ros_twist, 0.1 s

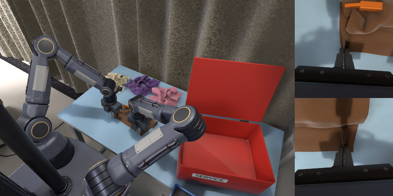R 395 -101 16, 0 0 -100, -1 -100 0, 2. L 401 83 17, -1 0 -100, -2 -100 0, 2. Base. Camera -66 -451 868, 59 38 -72, 54 -84 0

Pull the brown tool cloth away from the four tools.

right_twist: {linear: {x: -0.030, y: -0.001, z: -0.003}, angular: {x: 0.00, y: 0.00, z: 0.00}}
right_gripper: {position: 0.000}
left_twist: {linear: {x: -0.031, y: 0.001, z: 0.002}, angular: {x: 0.00, y: 0.00, z: 0.00}}
left_gripper: {position: 0.000}
cmd_vel: {linear: {x: 0.000, y: 0.000}, angular: {z: 0.00}}
